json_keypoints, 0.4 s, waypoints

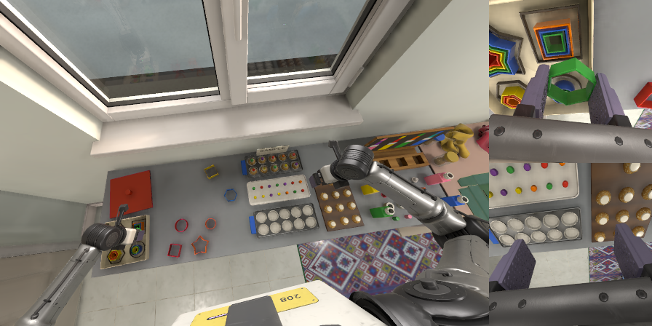R 320 -340 236, 0 0 -100, 0 -100 0, 94. L 285 448 68, 0 0 -100, -31 -95 0, 47. Head -12 69. Camera 215 -11 839, 35 -7 -93, -20 -98 0
{"right": {"points": [319.7, -340.1, 355.8, 319.7, -283.1, 235.9, 319.7, -397.1, 235.8]}, "left": {"points": [284.4, 447.3, 188.1, 274.3, 415.5, 68.0, 295.2, 479.5, 68.2]}, "head": [-0.202, 1.200]}

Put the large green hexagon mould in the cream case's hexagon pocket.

{"right": {"points": [319.8, -339.8, 355.8, 319.9, -282.9, 235.8, 319.8, -396.9, 235.9]}, "left": {"points": [231.9, 538.2, 180.1, 217.3, 509.8, 60.0, 247.6, 566.6, 60.1]}, "head": [-0.204, 1.200]}
